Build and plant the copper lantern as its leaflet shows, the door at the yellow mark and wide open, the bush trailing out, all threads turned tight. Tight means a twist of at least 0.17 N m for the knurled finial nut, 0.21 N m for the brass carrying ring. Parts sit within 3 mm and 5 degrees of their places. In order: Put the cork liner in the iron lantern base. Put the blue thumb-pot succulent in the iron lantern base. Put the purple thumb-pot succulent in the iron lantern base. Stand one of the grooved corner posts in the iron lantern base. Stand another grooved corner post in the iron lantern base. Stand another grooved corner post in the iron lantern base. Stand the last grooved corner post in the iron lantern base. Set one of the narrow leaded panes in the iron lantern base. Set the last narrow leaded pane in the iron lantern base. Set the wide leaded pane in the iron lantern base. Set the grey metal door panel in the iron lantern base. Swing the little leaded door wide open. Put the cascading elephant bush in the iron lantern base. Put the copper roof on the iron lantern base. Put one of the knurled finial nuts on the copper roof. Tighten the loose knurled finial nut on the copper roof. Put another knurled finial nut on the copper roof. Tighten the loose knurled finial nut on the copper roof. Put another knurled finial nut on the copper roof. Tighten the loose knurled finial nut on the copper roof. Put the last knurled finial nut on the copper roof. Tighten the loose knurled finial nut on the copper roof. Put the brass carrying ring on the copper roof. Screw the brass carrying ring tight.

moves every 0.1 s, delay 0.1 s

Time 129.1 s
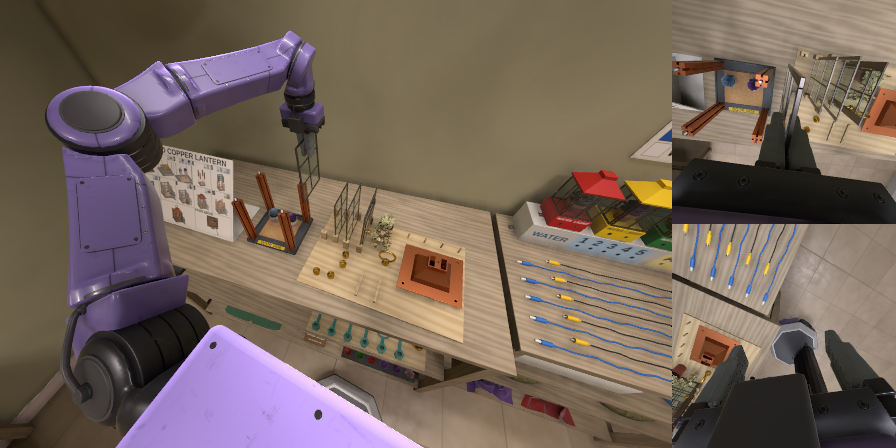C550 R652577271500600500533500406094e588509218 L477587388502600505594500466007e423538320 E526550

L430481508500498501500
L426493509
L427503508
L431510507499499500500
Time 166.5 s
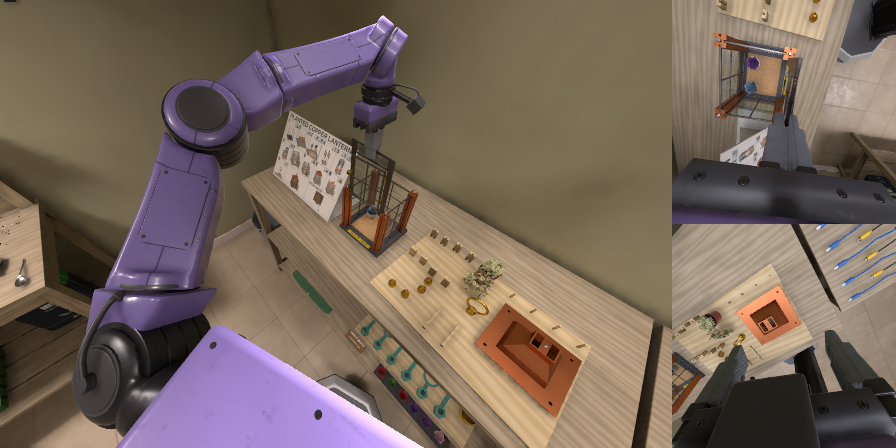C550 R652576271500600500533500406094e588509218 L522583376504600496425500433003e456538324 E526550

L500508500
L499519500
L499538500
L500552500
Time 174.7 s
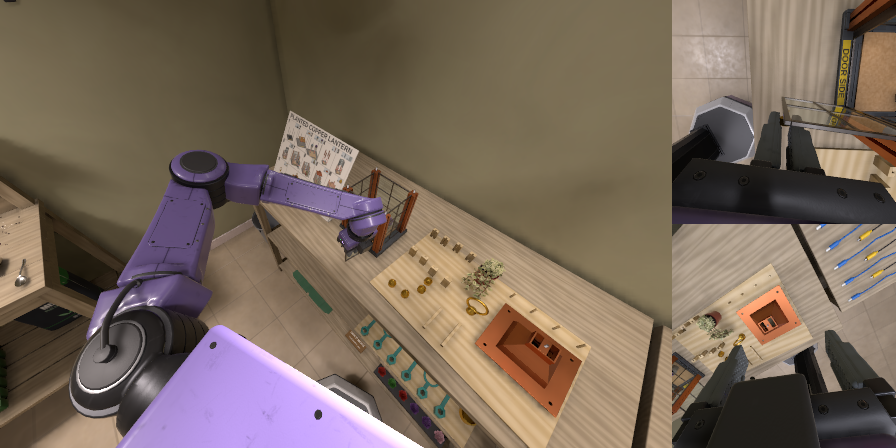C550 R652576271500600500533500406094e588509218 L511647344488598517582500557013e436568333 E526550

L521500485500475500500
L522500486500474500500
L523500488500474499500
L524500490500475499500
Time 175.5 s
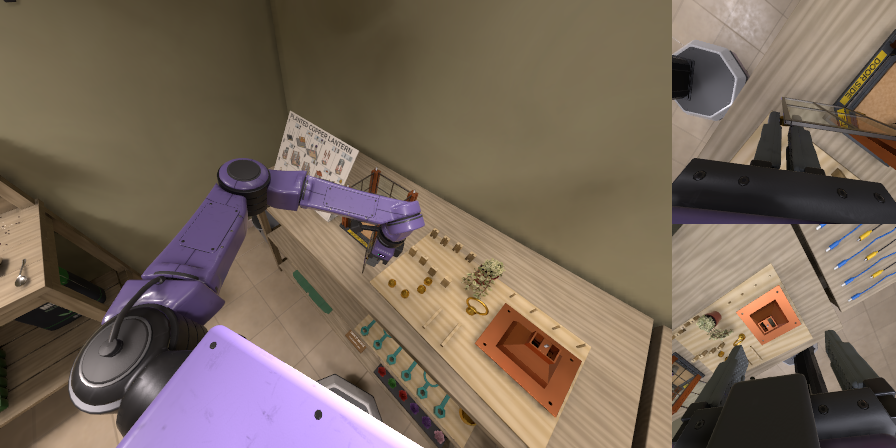C550 R652576271501600500533500406094e588509218 L526647336480598507534500594013e455573334 E526550

L506500499
L503500499500498500500
hold
hold
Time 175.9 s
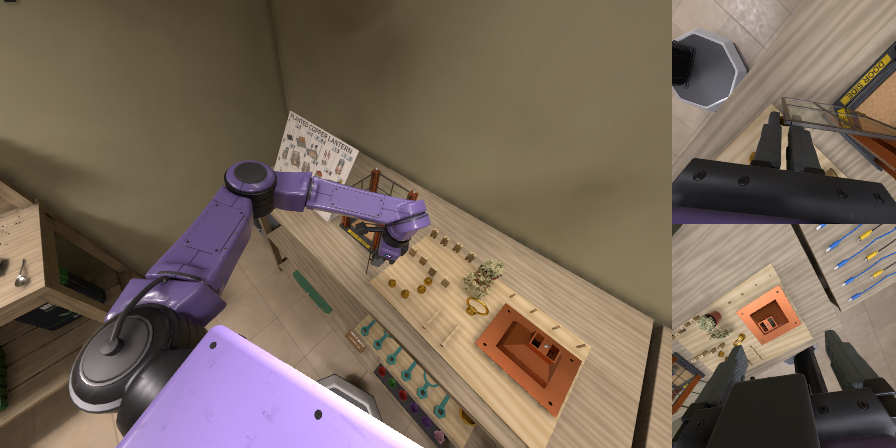C550 R652576271501600500533500406094e588509218 L529647336480598506527500596013e458574333 E526550

hold
L500500500500501500540
L500500500500501500540
L500500500500500500540
L500500500500500500539
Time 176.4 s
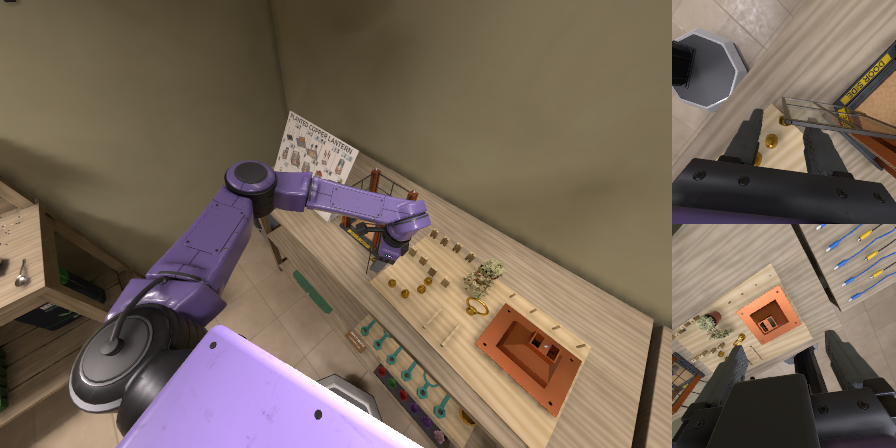C550 R652576271500600500533500406094e588509218 L529647336480598506528500596058e458574334 E526550

hold
hold
L500496500
L502489499
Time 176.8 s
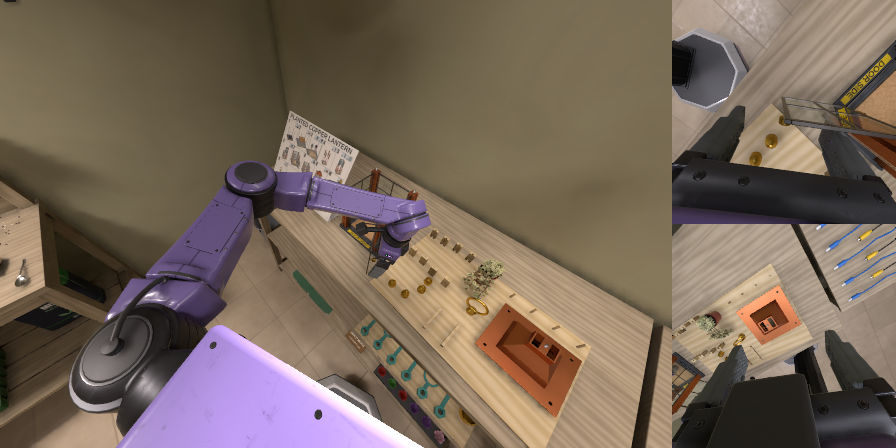C550 R652576271500600500533500406094e588509218 L529647336480598506527500596088e458574333 E526550

L503483499
L505480498
L506474497
L508465496
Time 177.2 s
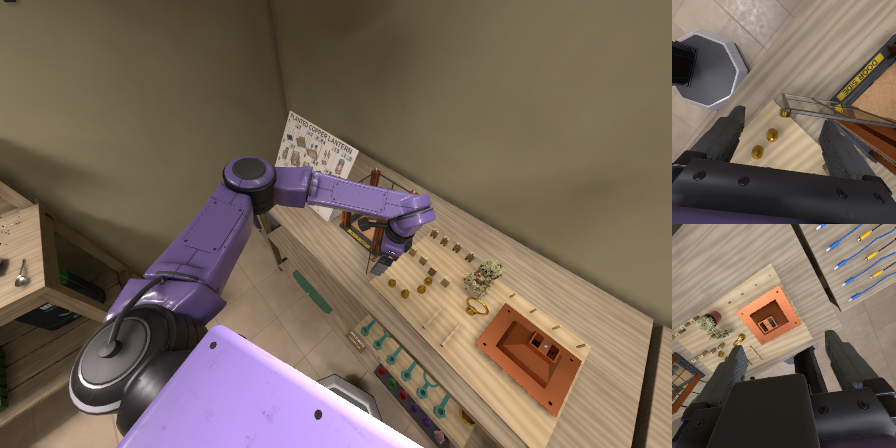C550 R652576271500600500533500406094e588509218 L530641336480598506528500596088e458572333 E526550

L506458497
L500455500
L495461502
L493472503
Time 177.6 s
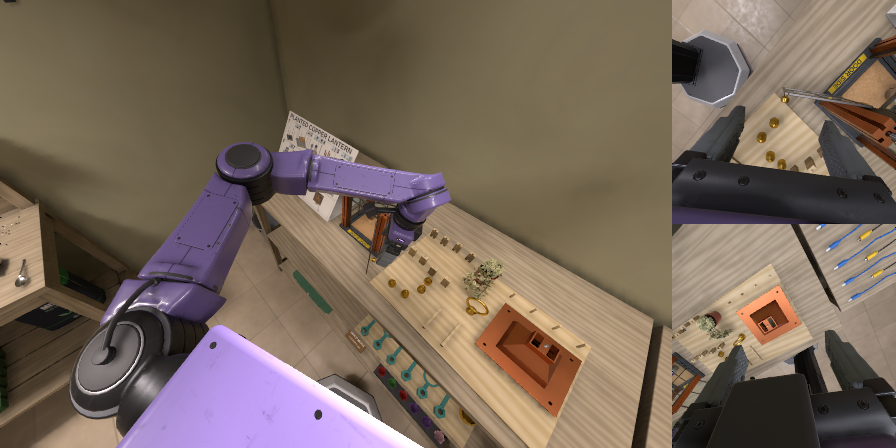C550 R652577271500600500533500406094e588509218 L531627335480598506528500596088e459564333 E526550

L495484502
hold
hold
hold
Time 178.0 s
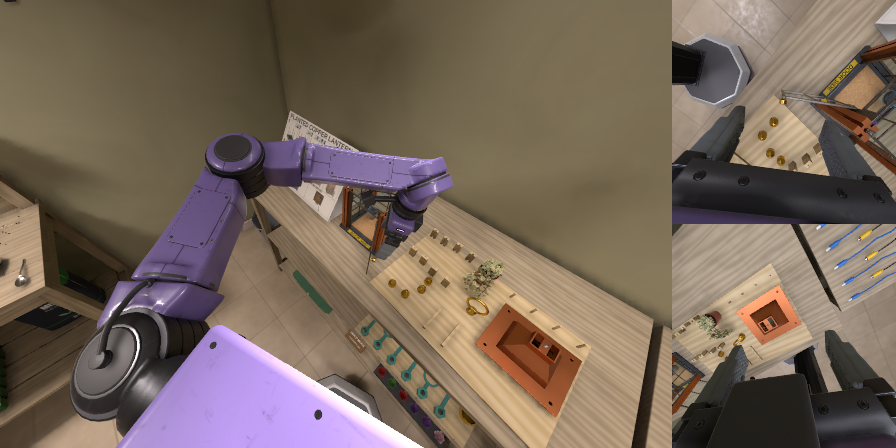C550 R652576271500600500533500406094e588509218 L530621336480598506528500596088e457560332 E526550

L500500500
hold
B500500497
B500500487
B500500471
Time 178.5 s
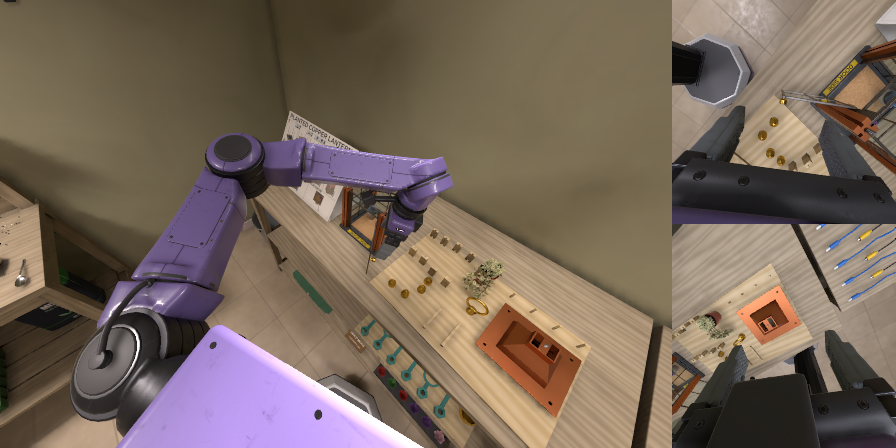C550 R652576271500600500533500406094e588509218 L530621336480598506527500596088e457560332 E526550

R501500498 B500500455
R502501496 L503500498 B500500443
B500500435
R501500498 B500500428
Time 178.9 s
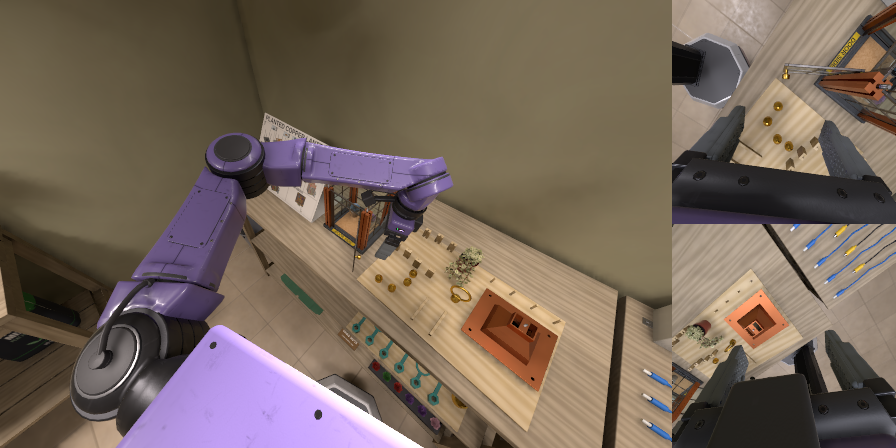C550 R652576270501600500533500406094e588509217 L530621336480598506527500596088e457560332 E526550

R500499499 B500500425
B500500425
B500500430
B500500436
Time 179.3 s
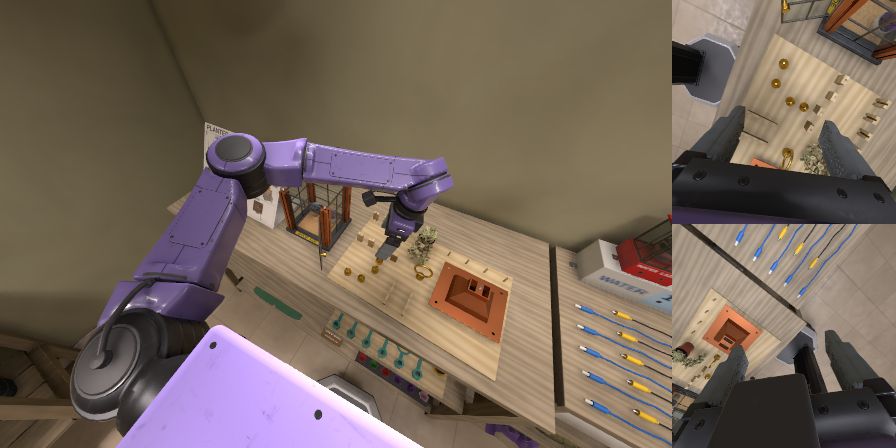C550 R652576270500600500533500406094e588509217 L530621336480598506527500596088e457560332 E526550

B500500446
R499500501 B500500458
R498500502 B500500473
L498500501 B500500488
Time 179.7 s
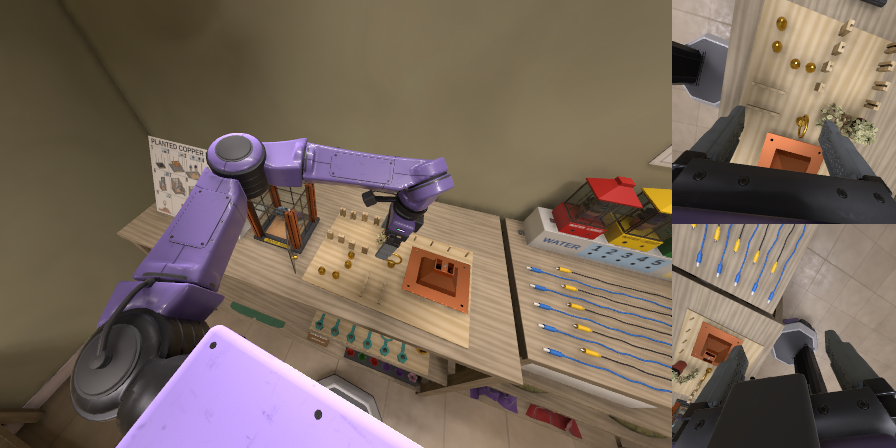C550 R652577270500600500533500406094e588509218 L530621336480598506527500596088e457560332 E526550

R498499503 L497500501
hold
hold
hold
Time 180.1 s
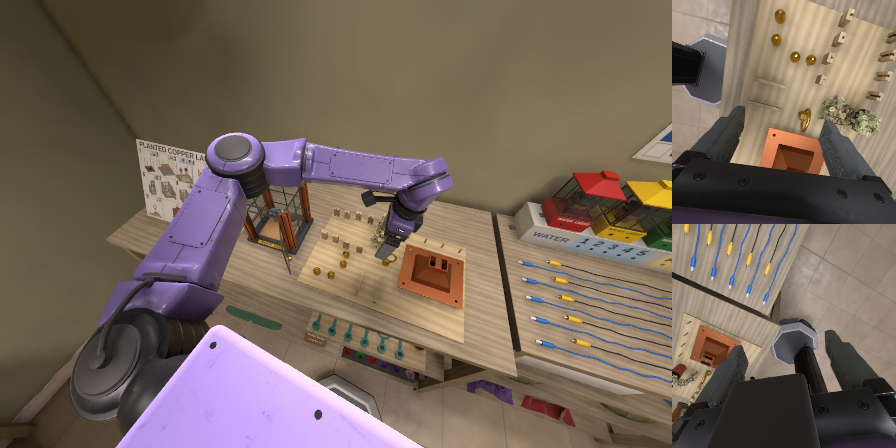C550 R652576271500600500533500406094e588509218 L530621336480598506527500596088e457560332 E526550

hold
L500502503500505500500
L498505508499513499500
L497508514499526499500
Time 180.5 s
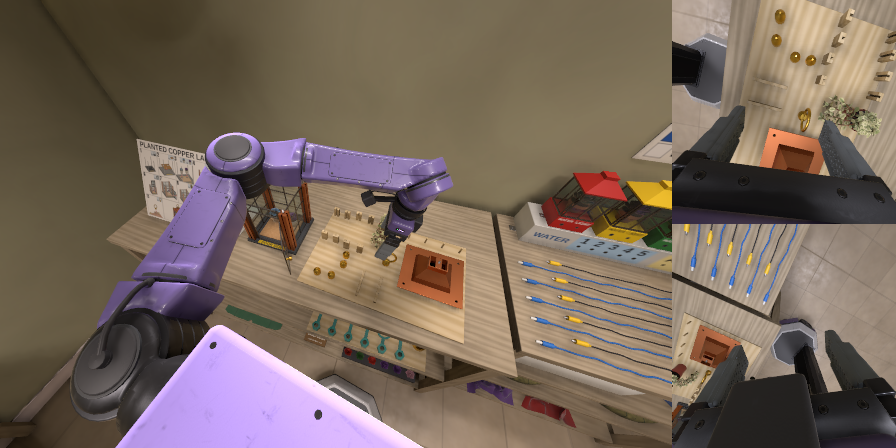C550 R652577271500600500533500406094e588509218 L530621336480598506529500596088e457560332 E526550

L496510518499537499500
L496510520499547500500
L496510520500553501500
L496509519501556502500
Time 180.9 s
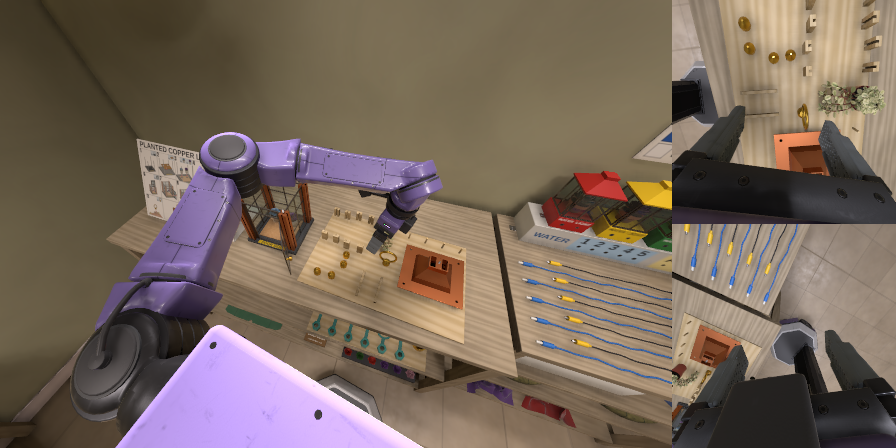C550 R652576271500600500533500406094e588509218 L529624341485598512564501577088e454560332 E526550

L497508518502557503500
L497507517503556505500
L497507515505555506500
L498506514506552507500
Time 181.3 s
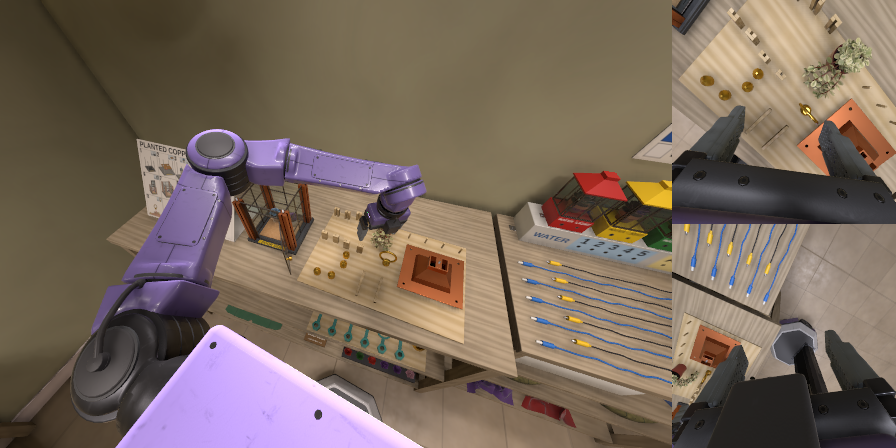C550 R652576271500600500533500406094e588509218 L527628348493597521598503517088e449558333 E526550

L499506513506549508500
L499505512506543508500
L500505510506538508500
L501505508506535507500
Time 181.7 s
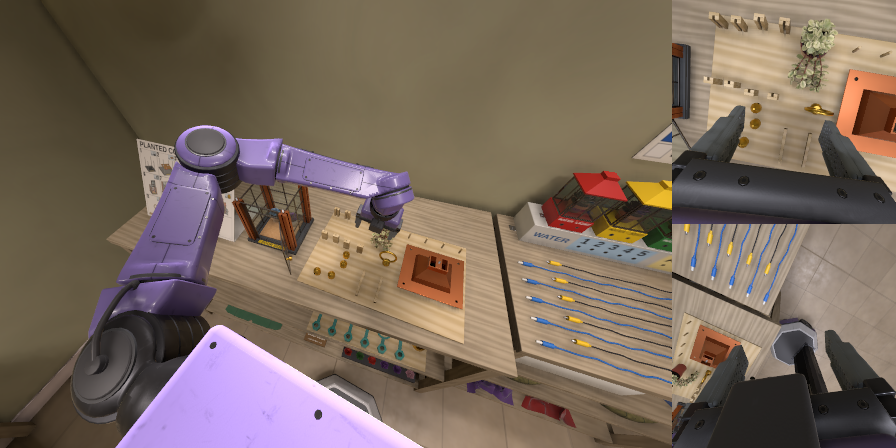C550 R652576271500600500533500406094e588509218 L527630353500595530590513458088e445557332 E526550

L501505508506533508500
L502504508506533508500
L502505508507533509500
L503506508508535510500
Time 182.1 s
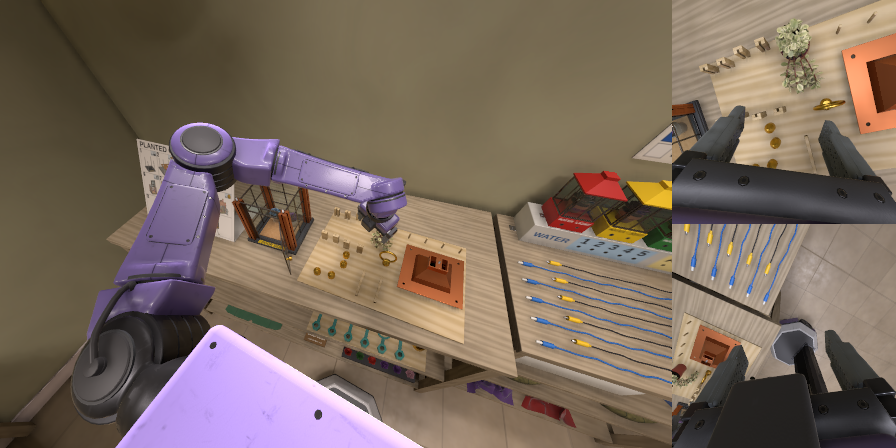C550 R652576271500600500533500406094e588509218 L527632356505593536563525426088e444555332 E526550

L503507508509537511500
L505507508511541514500
L506507508513544516500
L507508509515547518500
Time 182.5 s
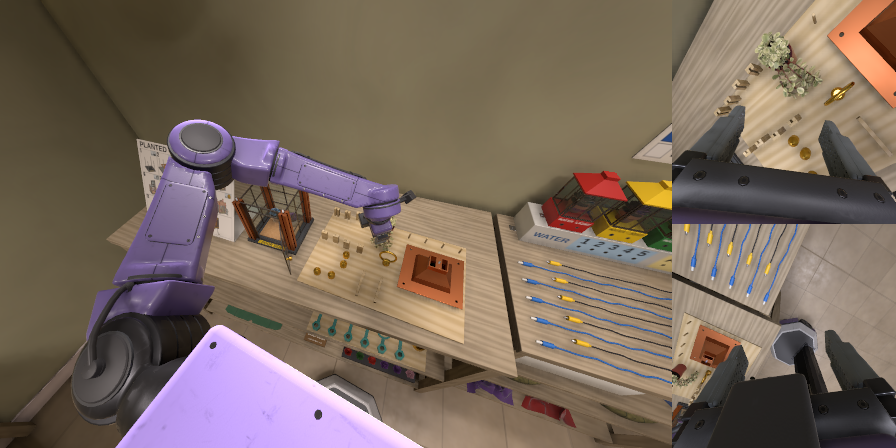C550 R652576271500600500533500406094e588509218 L528634359511590542519540410088e444554331 E526550

L508509509516549520500
L508510509517549522500
L509510509518548523500
L509510509519547524500e514494497
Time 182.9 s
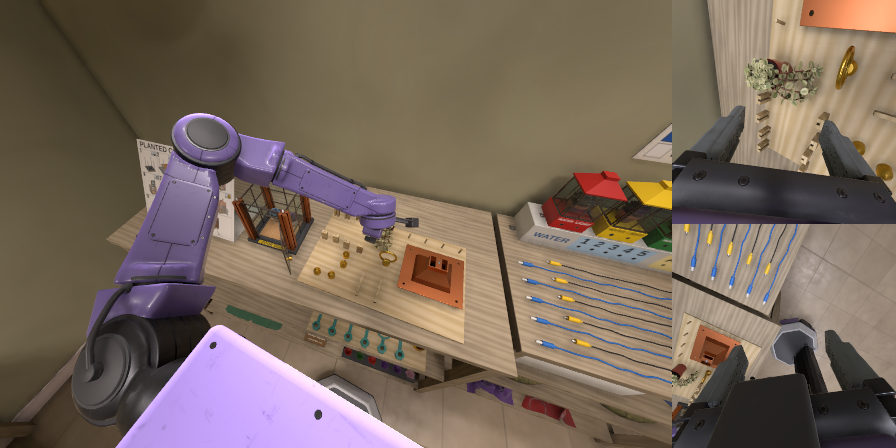C550 R652576271500600500533500406094e588509218 L531637362518584551457553427088e448551331 E526550

L509510509521546525500
L510512509522545526500
L510512509522544527500
L511513510522540527500
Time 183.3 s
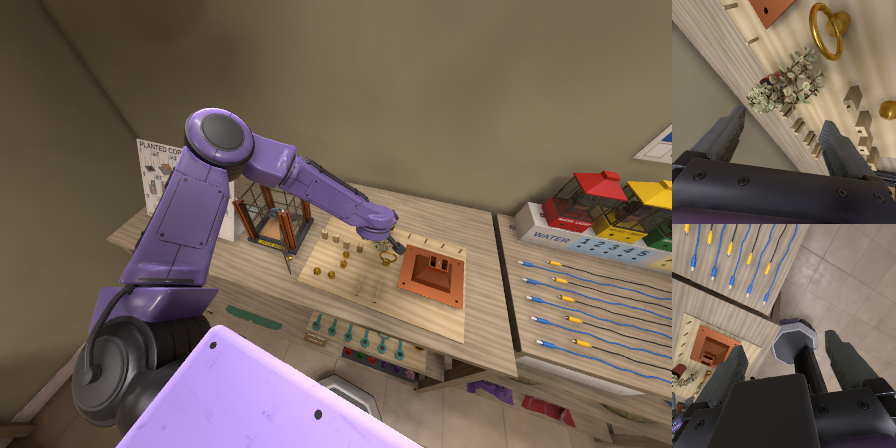C550 R652576271500600500533500406094e588509218 L534641365525577559413544479088e454548329 E526550

L511513510521536525500
L511514509518529521500
L510512508514523517500
L507510506509514511500
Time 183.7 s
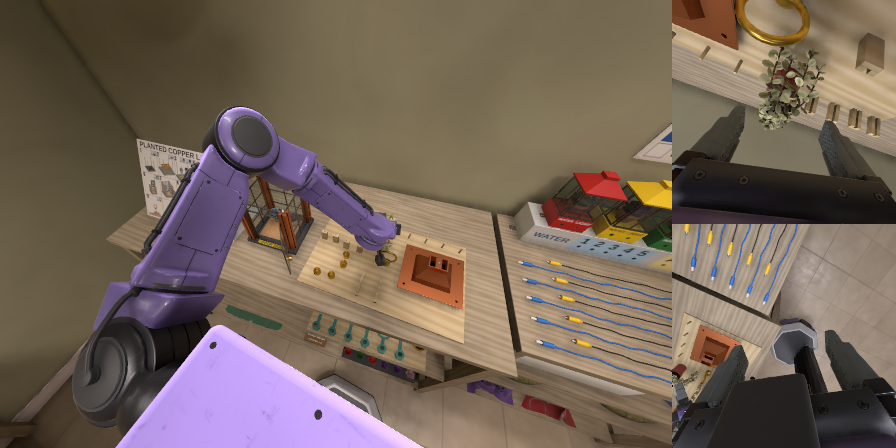C550 R652576271500600500533500406094e588509218 L538646369531569565406513530088e464547327 E526550

L505507505505508506500
L502504503
hold
hold
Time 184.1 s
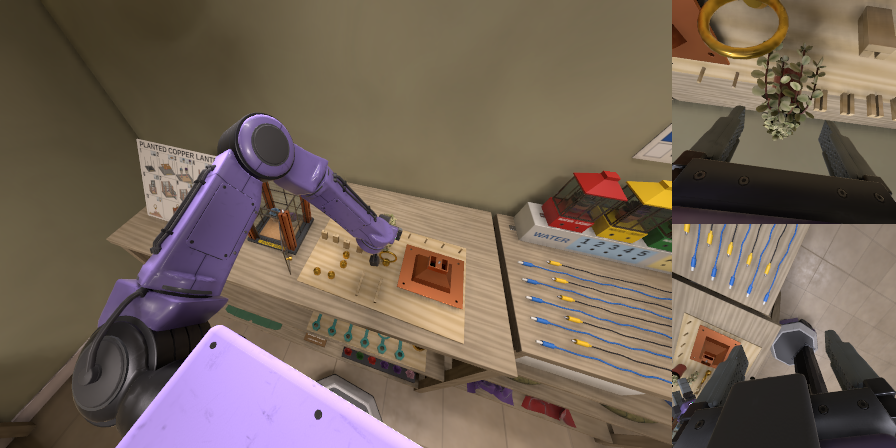C550 R652576271500600500533500406094e588509218 L541649371533567567410500544088e469548326 E526550

hold
L502504504
L504509509500499500500
L508516517
L510521522501498500500
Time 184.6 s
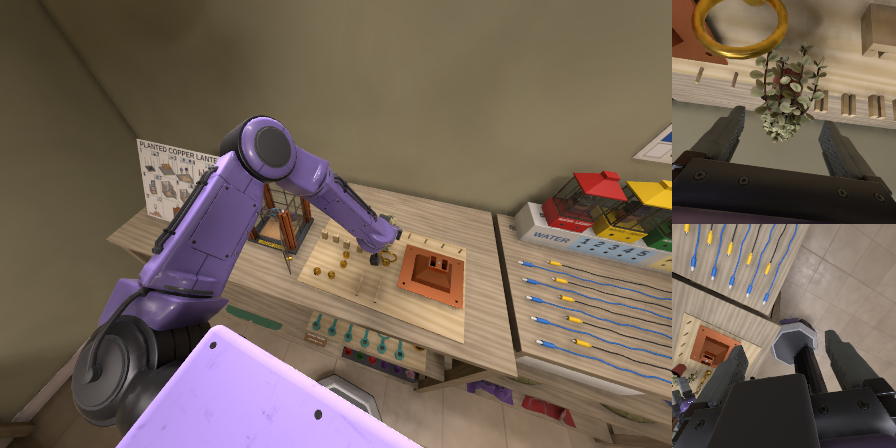C550 R652576271500600500533500406094e588509218 L541650373532567567410500544088e470550326 E526550

L510522523
L509520519
L506513514
L504509508
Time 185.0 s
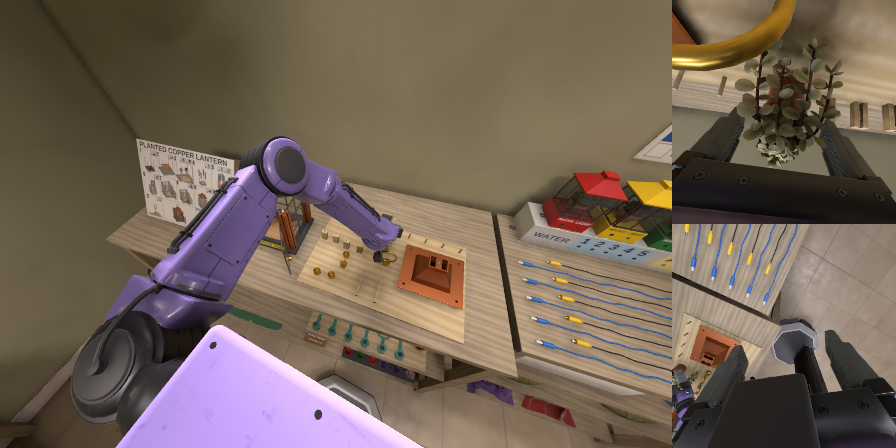C550 R652576271500600500533500406094e588509218 L545658380531567568409500542088e474558327 E526550

L502504504500499500500
hold
hold
hold
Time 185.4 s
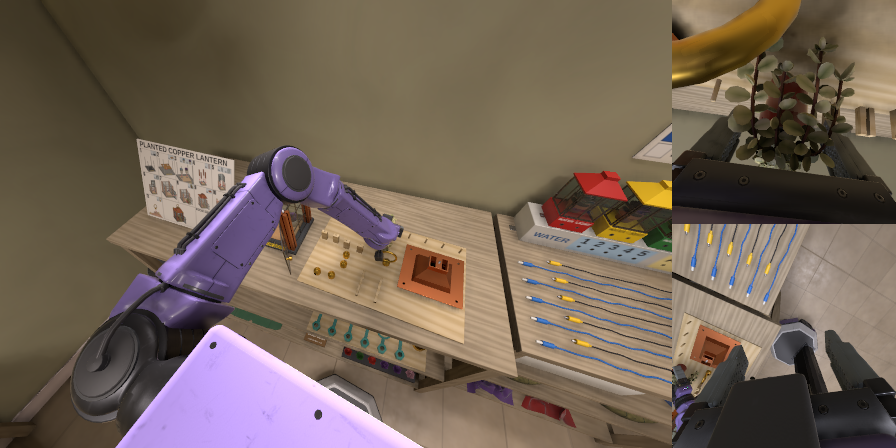C550 R652576271500600500533500406094e588509218 L546660382531567568409500541088e476561327 E526550

L500500500500500500497
hold
L500499500500500500497
hold
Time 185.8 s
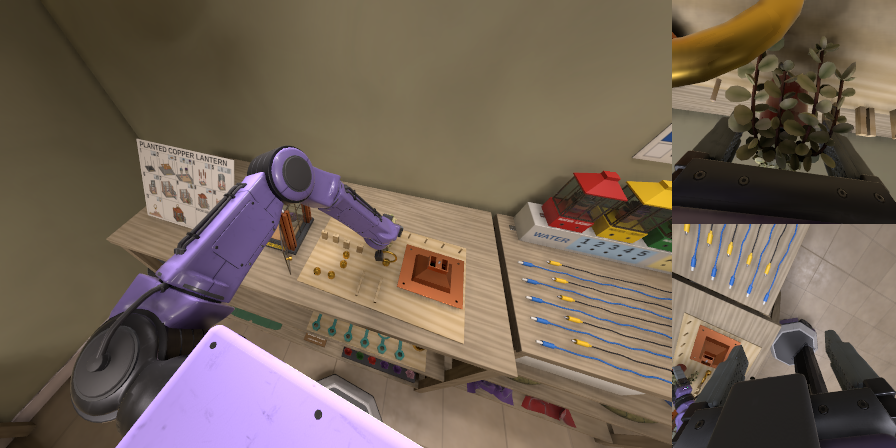C550 R652576271500600500533500406094e588509218 L546660382530567568409500541085e476561327 E526550

L500499500500500500497
L499500500
L499500500500500500497
hold
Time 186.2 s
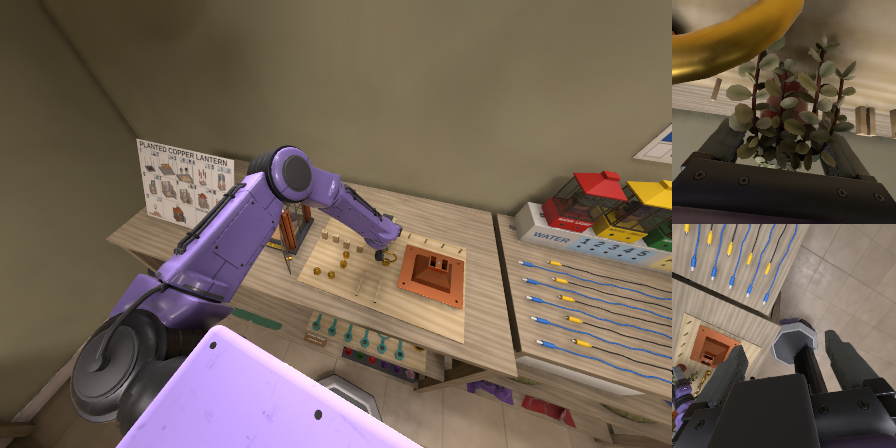C550 R652576271500600500533500406094e588509218 L546660382530567568409500541079e476561327 E526550

L500500500500500500497
hold
L500500500500500500497
hold
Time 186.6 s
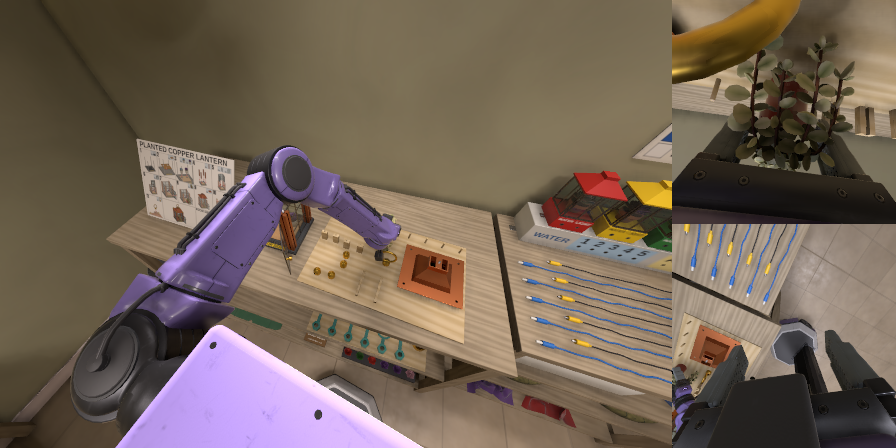C550 R652576271500600500533500406094e588509218 L546660382530567568409500541073e476561327 E526550

L500500500500500500497
hold
L500500500500500500497
hold
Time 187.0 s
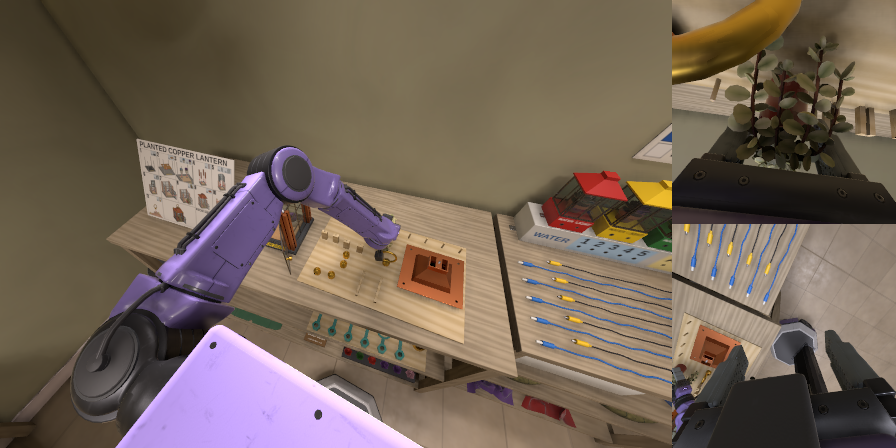C550 R652576271500600500533500406094e588509218 L546660382530567568409500541067e476561327 E526550

L500500500500500500497
hold
L500500500500500500497
hold
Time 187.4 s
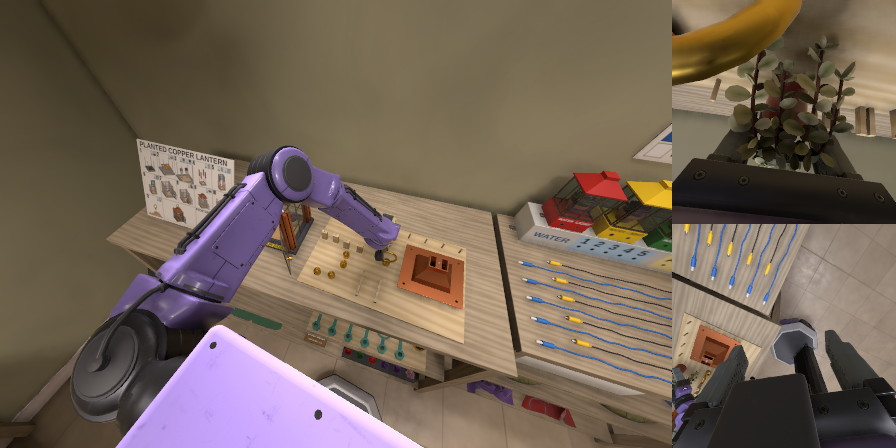C550 R652576271500600500533500406094e588509218 L546660382530567568409500541061e476561327 E526550

L500500500500500500497
hold
L499500500500500500497
hold
L499498500
L500493500
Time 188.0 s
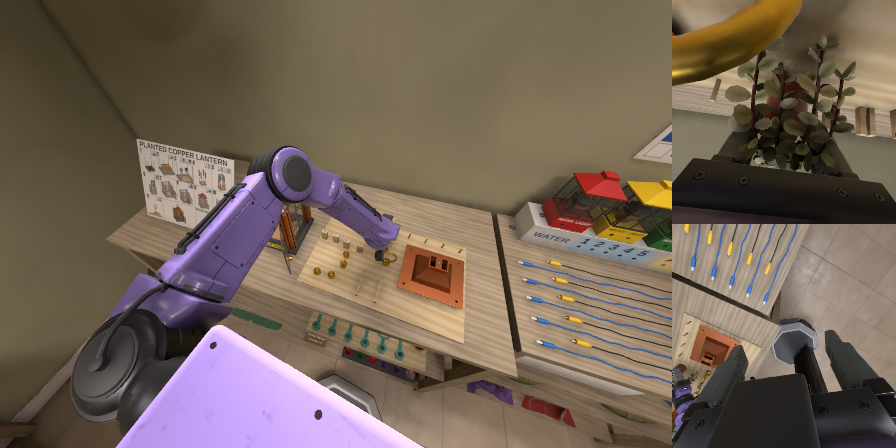C550 R652576271500600500533500406094e588509218 L546660382530567568409500541056e475561327 E526550

L500485500e493491501
L499474498e492481499
L496464495e488471497
L493451490e485459493
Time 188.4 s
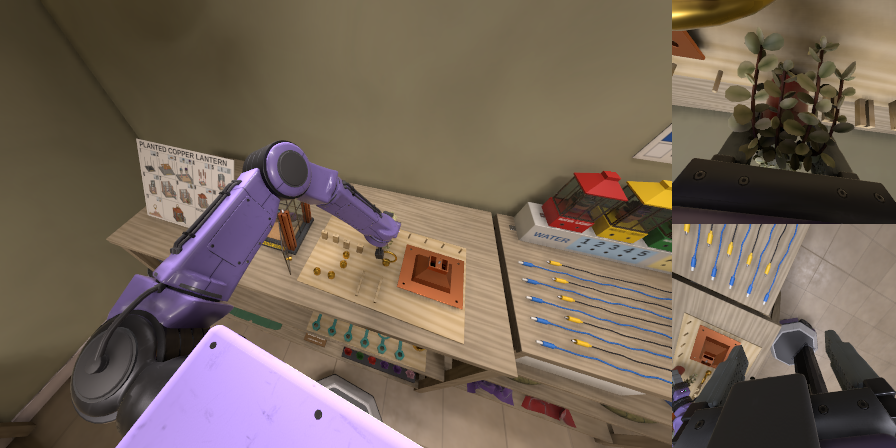C550 R652576271500600500533500406094e588509218 L546656382530567568409500541056e474558327 E526550

L490441485
L487434482
L486431481
L485430481
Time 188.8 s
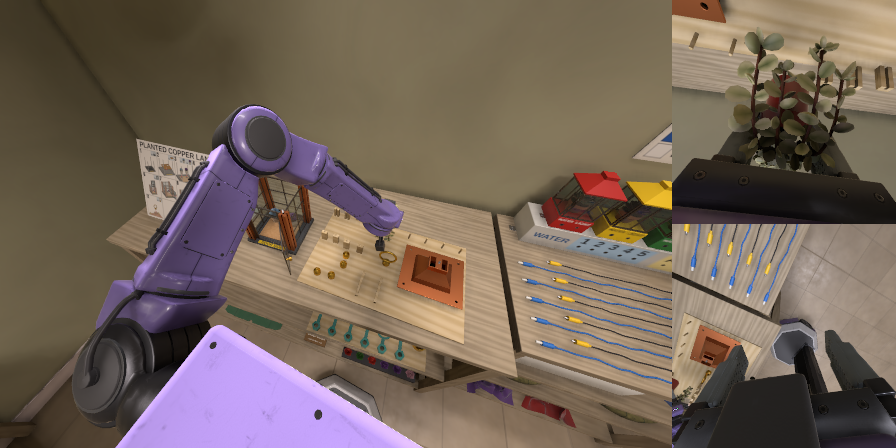C550 R652577271500600500533500406094e588509218 L543637378531567568409500541056e467542323 E526550

L485430482
L485432484e466461474
L486436485
L488445488
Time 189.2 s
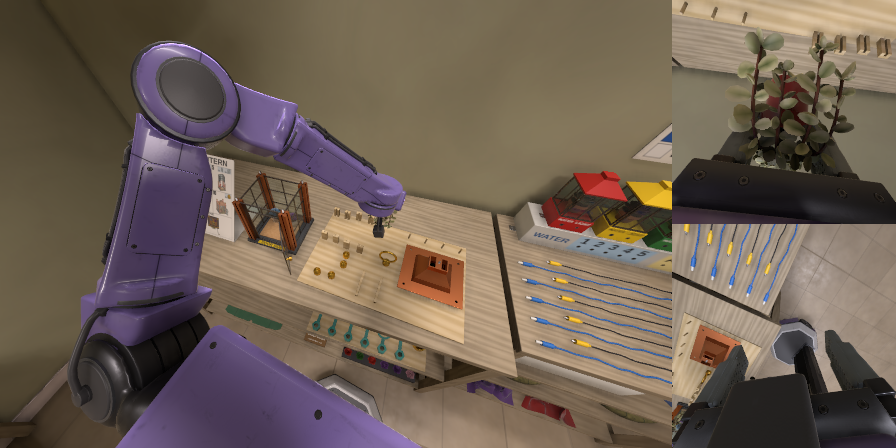C550 R652577271500600500533500406094e588509218 L537612372531567568409500541056e456525314 E526550

L490455490
L493468493
L495479496
L498490498
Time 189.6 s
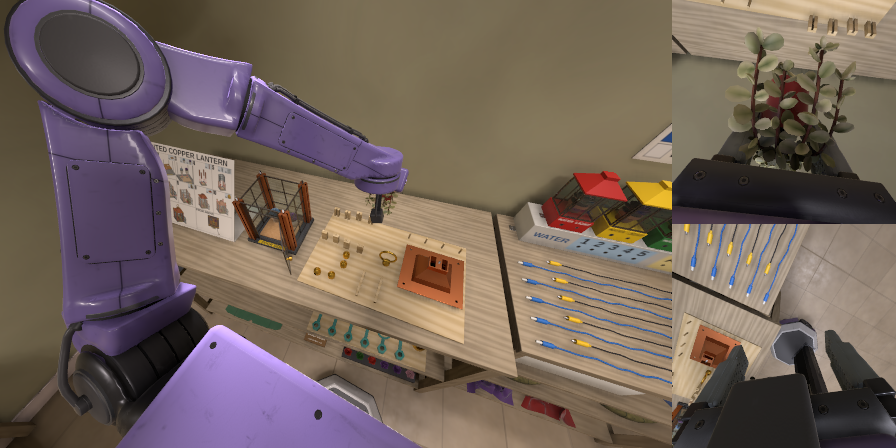C550 R652576271500600500533500406094e588509218 L534595368531567568409500541056e447518307 E526550

hold
hold
L500499500
hold
B500500503
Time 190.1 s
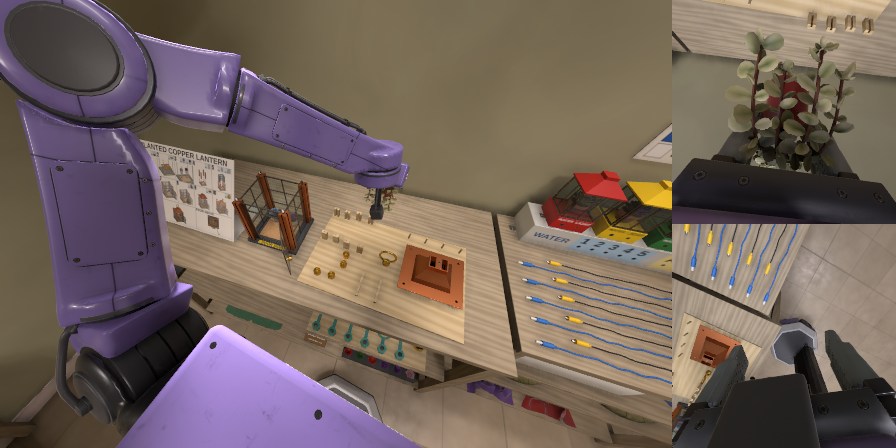C550 R652577271500600500533500406094e588509218 L533593367530567568409500541056e446517306 E526550

B500500513
B500500529
R498500502 L498500500 B500500544
R497499503 L496500501 B500500556
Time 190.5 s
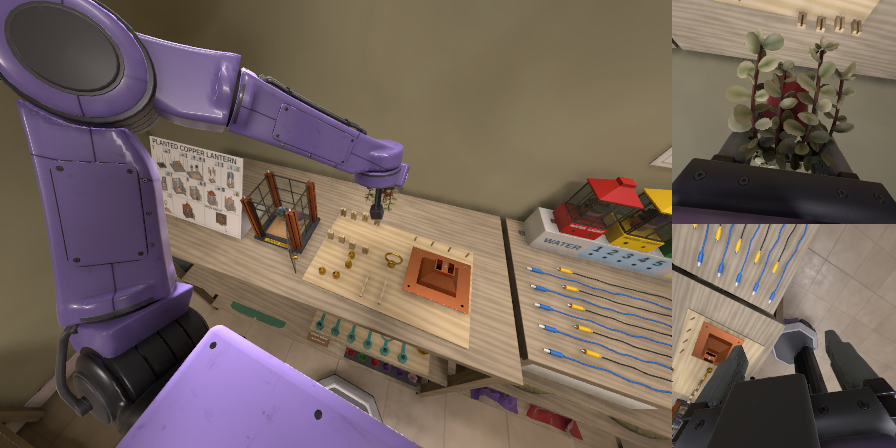C550 R652577271500600500533500406094e587509217 L533593367530567568409499541056e447517308 E526550

R497499503 B500500566
B500500573
L499499500 B500500575
B500500574
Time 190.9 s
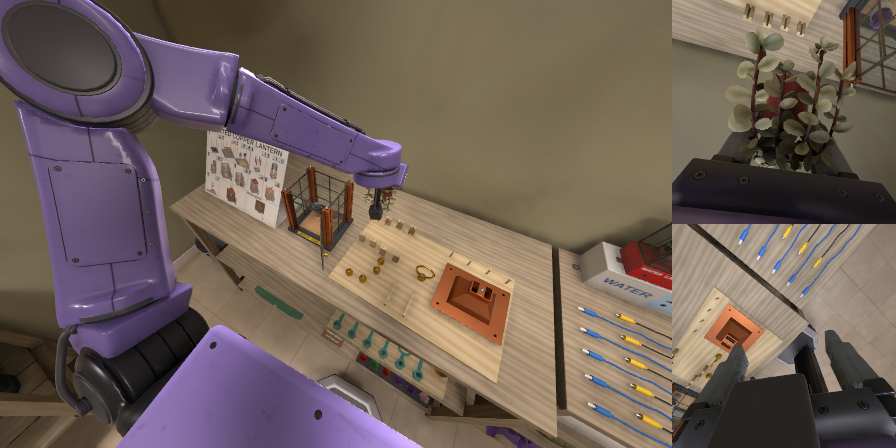C550 R652577271500600500533500406094e588509215 L533593367530567568409500541056e448517307 E526550

B500500571
B500500565
B500500555
B500500543
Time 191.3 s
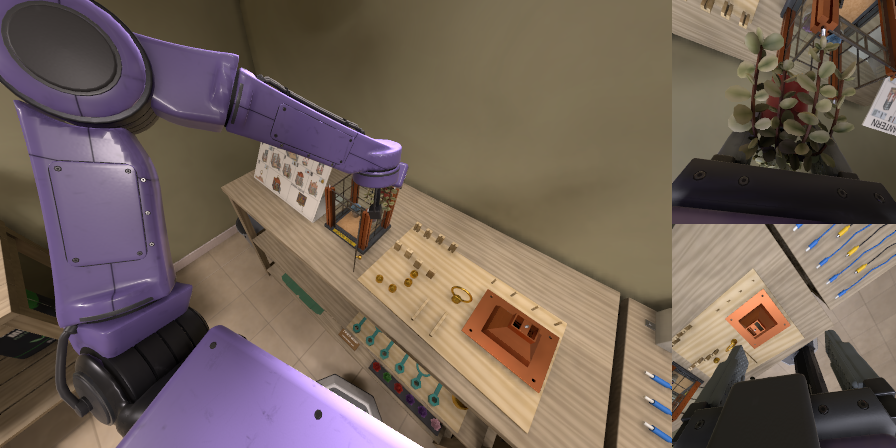C550 R652577271500600500533500406094e588509216 L533593367530567568409500541056e447517307 E526550

L501499498 B500500529
R501500497 L502499498 B500500514
R502500497 L503499498
R502500497
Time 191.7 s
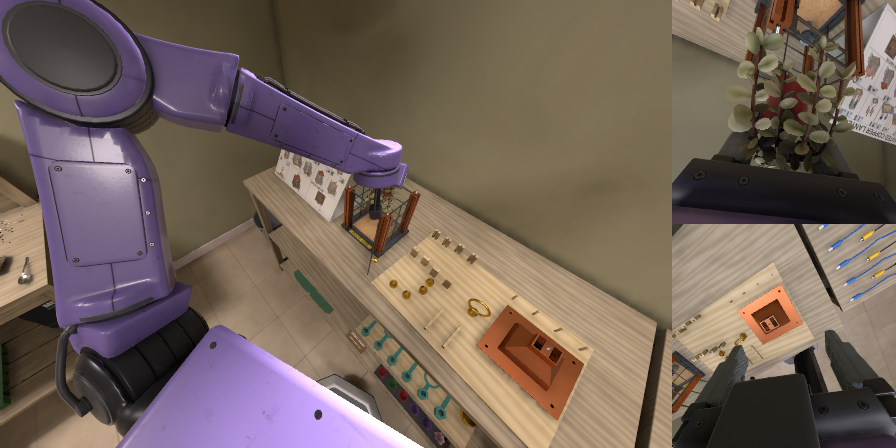C550 R652576271501600500533500406094e588509218 L533593367531567568409500541056e446517306 E526550

hold
hold
hold
L494504499
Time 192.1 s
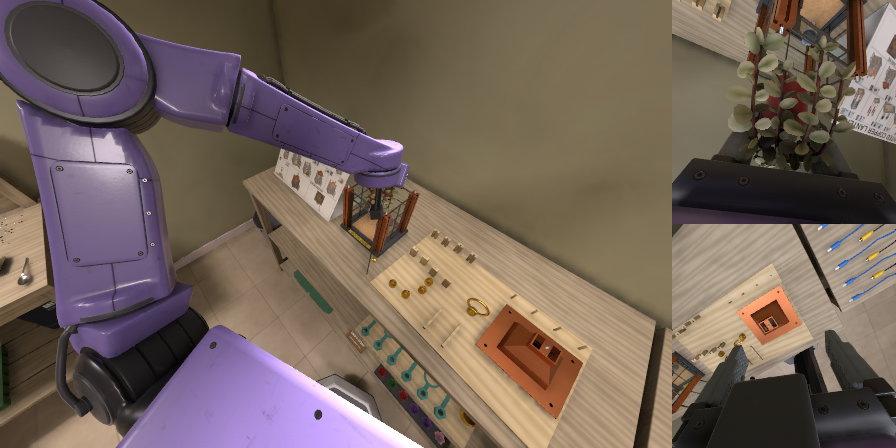C550 R652577271500600500533500406094e588509218 L533593367530567568409500541056e446517306 E526550

L488511498
L476522497501503499500
L466533496501506499500
L458544496502510498500
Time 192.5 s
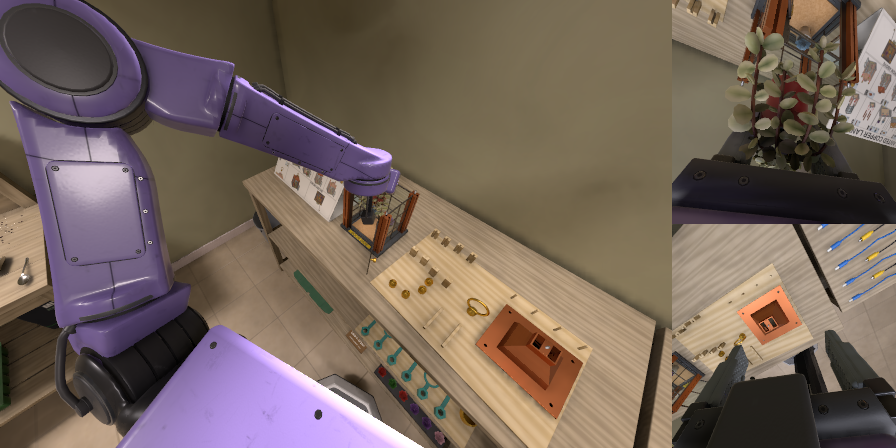C550 R652577271500600500533500406094e588509218 L528598367532566568410500543056e443517307 E526550

L456553496502514498500e452531522
L463561495503517497500e448547529
L472566494504519497500e449561532
L480569493505520497500
